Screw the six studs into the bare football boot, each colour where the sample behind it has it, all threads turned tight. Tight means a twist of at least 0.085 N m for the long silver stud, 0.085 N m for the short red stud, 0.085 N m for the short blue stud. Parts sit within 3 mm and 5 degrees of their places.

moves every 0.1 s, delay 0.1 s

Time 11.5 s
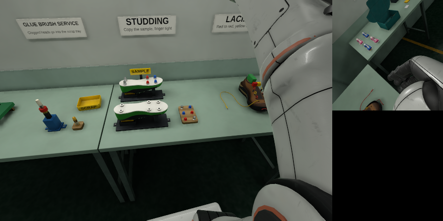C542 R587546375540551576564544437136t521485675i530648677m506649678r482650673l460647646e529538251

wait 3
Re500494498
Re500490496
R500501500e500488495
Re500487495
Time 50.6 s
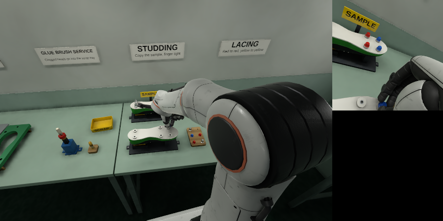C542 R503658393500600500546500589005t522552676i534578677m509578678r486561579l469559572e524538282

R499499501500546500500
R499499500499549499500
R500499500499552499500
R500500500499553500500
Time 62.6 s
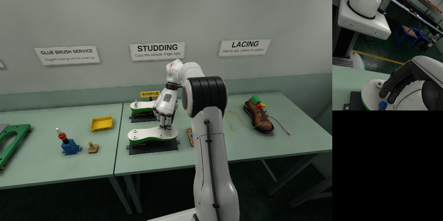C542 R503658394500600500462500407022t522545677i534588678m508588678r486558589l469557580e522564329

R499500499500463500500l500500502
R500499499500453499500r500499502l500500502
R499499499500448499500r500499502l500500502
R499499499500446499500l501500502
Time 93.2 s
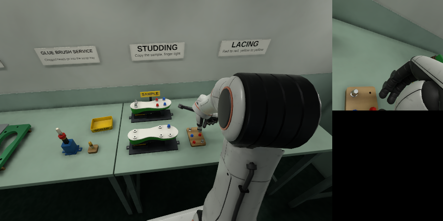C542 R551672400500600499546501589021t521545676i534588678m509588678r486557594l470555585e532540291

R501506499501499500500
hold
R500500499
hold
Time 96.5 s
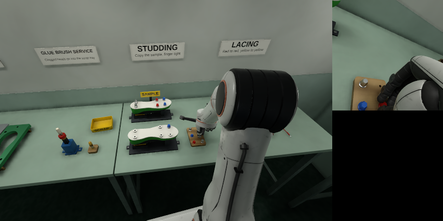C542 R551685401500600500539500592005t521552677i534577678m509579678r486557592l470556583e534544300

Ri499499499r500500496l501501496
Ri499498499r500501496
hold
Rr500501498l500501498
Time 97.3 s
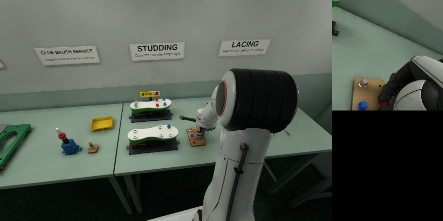C542 R551684401500600500539500592005t521553677i533578678m509579678r486558586l470557578e534543300

R500491499
R500489499500499500500
R500485499500497500500
R499482499500495500500
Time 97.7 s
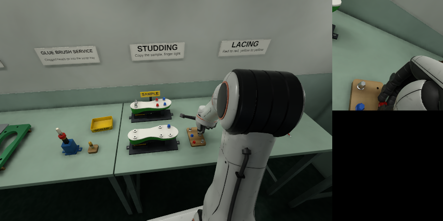C542 R551679400500600500537500593004t521553677i533578678m509579678r486558586l470557578e534542296

R498483498500494500500
R498486498500493500500
R498489498500493500500
R498490499500493500500
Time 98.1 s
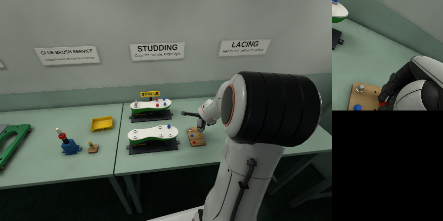C542 R550673400501600500528500596004t521553677i533578678m509579678r486558586l470557578e534540291

R497491498500493500500
R497491498500493500500
R497491498500492500500
R496490499500491501500
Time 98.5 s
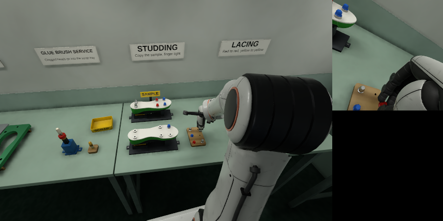C542 R549669400501600500517500599004t521553677i533578678m509579678r486558586l470557578e534539288

R495490498500491501500
R494488498500489500500
R492487497500487500500
R491486497500485500500
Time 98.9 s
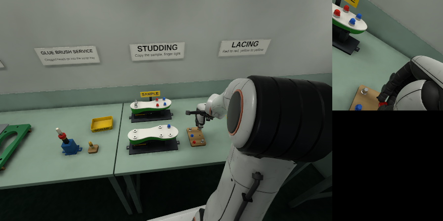C542 R546664399501600500501500600004t521553677i533578678m509579678r486558586l470557578e534539285

R489486495499481500500
R487483494499476501500
R483481494500472501500
R478481492500466501500
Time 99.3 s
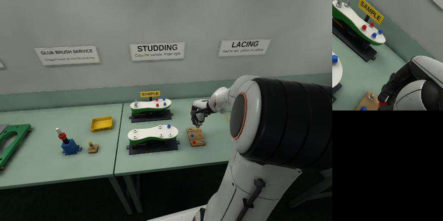C542 R540657397501600500467500594004t521553677i533578678m509579678r486558586l470557578e534538282

R474481490499459501500
R470483488498454501500
R466484487498451501500
R464486486498449501500
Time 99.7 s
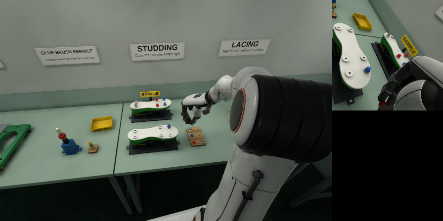C542 R527649392501600501415500553004t521553677i533578678m509579678r486558586l470557578e535540288

R463489485498449501500
R460492484497449501500
R457494483497449500500
R454497482497452500500
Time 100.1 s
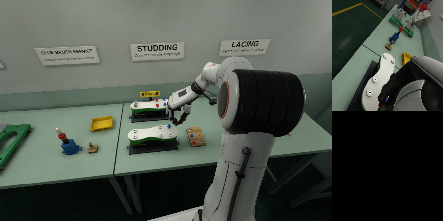C542 R509645386501600502402501479004t521553677i533578678m509579678r486558586l470557578e533544301

R455501483497459500500
R465504486497470500500
R478505490498482500500
R489505493498492500500
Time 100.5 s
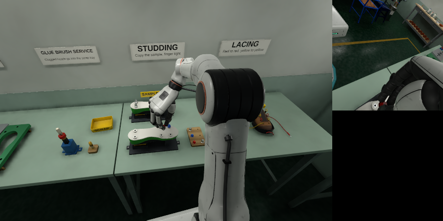C542 R494646380500600501422501437004t521553677i533578678m509579678r486558586l470557578e526547308

R496504496499497500500
hold
R501500499
hold
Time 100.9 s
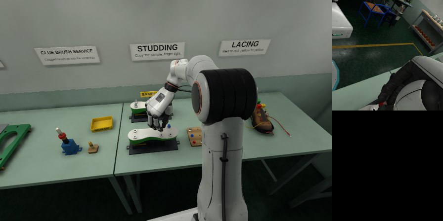C542 R493647380500600500424500435004t521553677i533578678m509579678r486558586l470557578e525548309

hold
R501505499
R501511498
R500517498
R500517499
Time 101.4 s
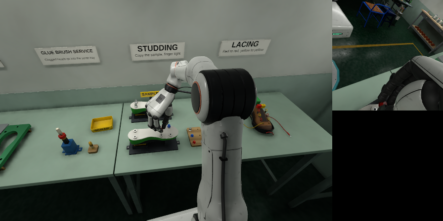C542 R493650380500600500424500435004t521553677i533578678m509579678r486558586l470557578e525549310

R501514499
R501509499
R501505499
R500503499
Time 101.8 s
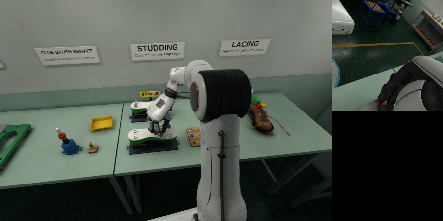C542 R493656380500600500424500435004t521553677i533578678m509579678r486558586l470557578e525550312

hold
hold
hold
R501500499
R501501499
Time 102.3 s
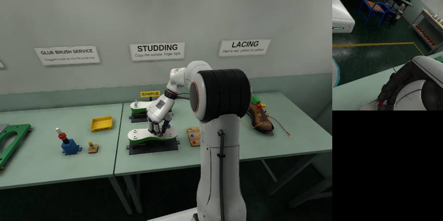C542 R492657380500600500424500435004t522553677i533579678m509579678r486558586l470557578e525550312

Rt499505498r500501499
hold
hold
R501500499500511500500t500508498i500496499m500494498
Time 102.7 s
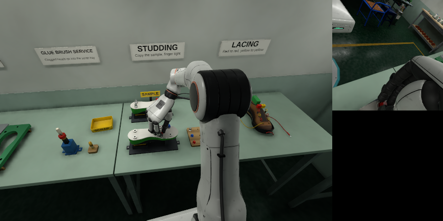C542 R492657380500600500424500435004t521553677i533578678m509579678r486559585l470557578e525550312

R501500498500523500500t500512497i499494498m500493497r499501497l500501498
R501500498500536500500r499501496l500501497
R502500498501547500500m500492496l500501497
R502500498501553500500r500501497l500501497
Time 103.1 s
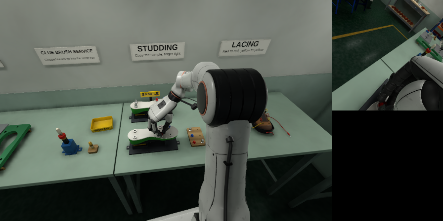C542 R492657380501600499402501481003t521554677i534578678m509579678r486560582l469559575e528544301

R501500497502553500500
R501500497502548500500
R501500497502544500500r500501499
R501500498502538500500
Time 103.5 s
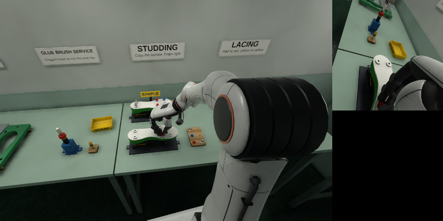C542 R493657379500600499414501551003t521554677i534578678m509579678r486560580l469559573e529538281

R501500498502532500500
R500500498501527500500
R500500498501523499500
R500500498501519499500
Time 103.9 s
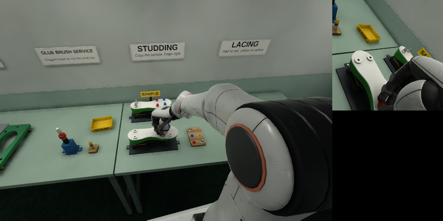C542 R493657379500600499444501583003t521554677i534578678m509579678r486561580l469559573e530537270

R500500498501516500500
R500500499500514500500
R500500499500513500500
R500500500500512499500
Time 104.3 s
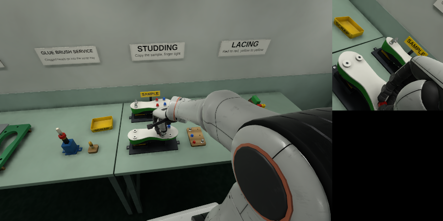C542 R493657379500600500464500593003t521554677i534578678m509579678r486561580l469559573e531537266

R501500499500511500500
R500500499500511500500
R500500499500512500500
R500500499500512500500t501511497m499492496
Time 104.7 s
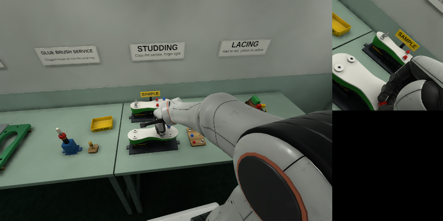C542 R493657379500600500480500598003t521554677i534578678m509579678r486561580l469559573e531537265

R500501499500514500500
R500501500500516500500
R501500500499518500500
R501500500499523500500
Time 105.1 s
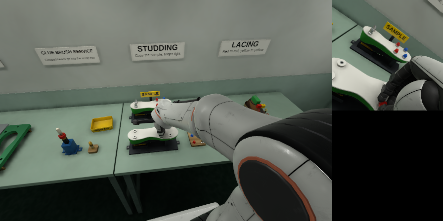C542 R493657379499600500504500600003t521554677i534578678m509579678r486561580l469559573e531537266

R500501500500529499500
R500501500500532499500
R500501500500539499500
R500501500499544500500t501513495m500496498
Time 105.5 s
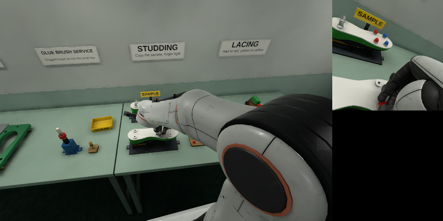C542 R493657379500600501551500586002t522554677i534578678m509576677r486561580l469559573e526537274

R500501500499549500500
R500501500499552499500
R500501500498553499500
R500501500498554500500
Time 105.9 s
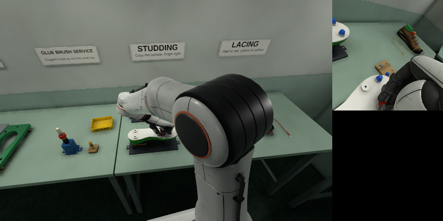C542 R492657379500600501596499527002t522554676i534578678m509576677r486561580l469559573e513542291

R501501500498554501500
R501501500499553501500
R501501500499554501500
R501501500498554501500
